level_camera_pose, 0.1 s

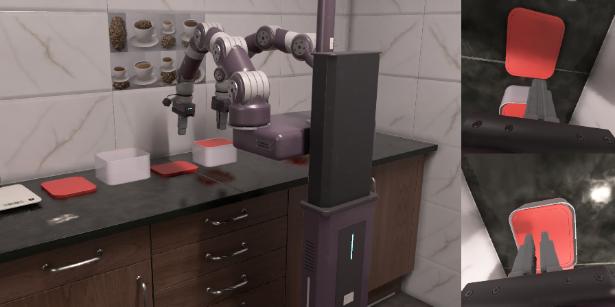R -39 413 2049, -5 99 12, 59 12 -80, 13. L -195 412 1934, -10 99 9, -59 -13 80, 0. Base. Camera 1411, 0 25 97, 100 0 0
R490603762495599512559512420013 L451603733490599509441487580000 B500500500

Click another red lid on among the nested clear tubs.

R480601755495599514559515421000 L441601726488599509441486579000
